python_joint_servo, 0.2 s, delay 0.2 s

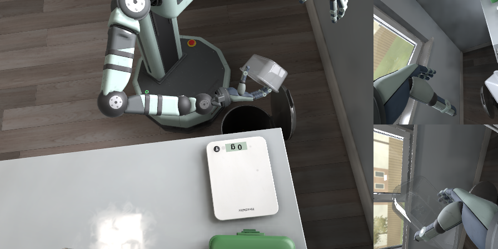R joints 52 63 91 111 -19 -15 17, 479 -90 862, 6 90 43, 80 22 -56, 81, tips 13 -12 102, 18 95 100, 3 90 106, -10 93 101. L joints 155 -2 46 73 54 -39 -13, 547 27 1125, 0 0 -100, -100 0 0, 81, tips 13 10 103, 18 -89 104, 3 -89 105, -11 -90 102. Torso joints 610. Camera 720 -631 1893, -29 24 -93, 77 63 -8
right.servo_j([0.906, 1.095, 1.587, 1.942, -0.333, -0.259, 0.293])
right.gripper.move(0.081)
right.move_thumb(0.013, -0.012, 0.102)
right.move_index(0.018, 0.095, 0.100)
right.move_middle(0.003, 0.090, 0.106)
right.move_ring(-0.010, 0.093, 0.101)
left.servo_j([2.705, -0.040, 0.803, 1.267, 0.937, -0.687, -0.232])
left.gripper.move(0.081)
left.move_thumb(0.013, 0.010, 0.103)
left.move_index(0.018, -0.089, 0.104)
left.move_middle(0.003, -0.089, 0.105)
left.move_ring(-0.011, -0.090, 0.102)
torso.move(0.610)

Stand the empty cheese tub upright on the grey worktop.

right.servo_j([1.300, 1.355, 1.738, 2.026, 0.265, -0.421, 0.447])
right.gripper.move(0.077)
right.move_thumb(0.007, 0.009, 0.104)
right.move_index(0.018, 0.083, 0.103)
right.move_middle(0.004, 0.071, 0.107)
right.move_ring(-0.009, 0.083, 0.104)
left.servo_j([2.705, -0.039, 0.803, 1.268, 0.937, -0.686, -0.232])
